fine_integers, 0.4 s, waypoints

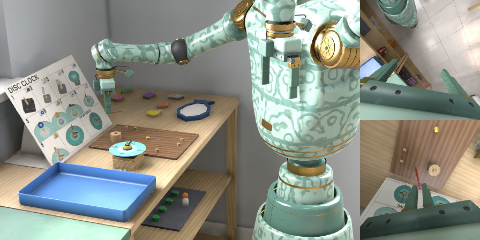R 524 -468 108, 2 0 -100, 18 98 0, 13. L 335 339 394, 0 0 -100, 0 100 0, 110. Base. Camera 1063 1480 825, -36 -86 -36, -92 40 -3
52367,-46782,10820,2782,31123,-18,1263,33469,33906,39446,-7,31407,28,11000,0,0,0

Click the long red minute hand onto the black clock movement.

52581,-40674,13209,-6798,30574,66,0,33479,33914,39438,-7,31405,23,11000,-1,-3,2
